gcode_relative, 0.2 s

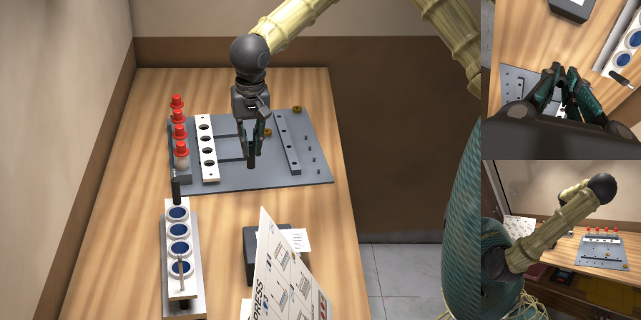R 653 -52 218, 0 -1 -100, 88 48 -1, 15. Base. Camera 200 1129 1088, 31 -75 -59, -93 -37 -2

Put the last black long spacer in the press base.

G91 G1 X4.3 Y47.4 Z7.6 A0.0 B0.0 C0.0 S0.0
